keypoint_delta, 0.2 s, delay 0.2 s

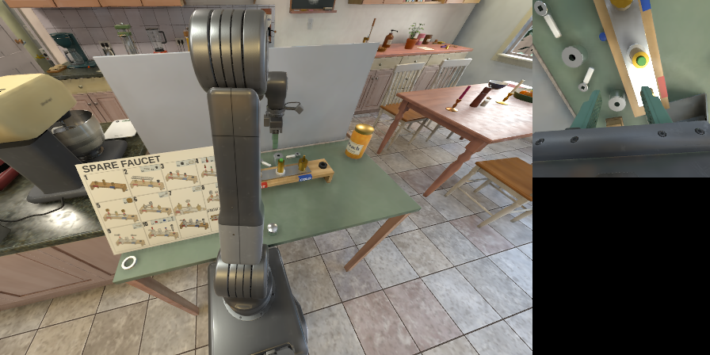R 36 432 635, 1 100 0, 1 0 -100, 53. Base. Head -14 46. Camera 662, 0 72 70, 100 0 0

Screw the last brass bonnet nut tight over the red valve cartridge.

R446492506465500491533500508 B500500500
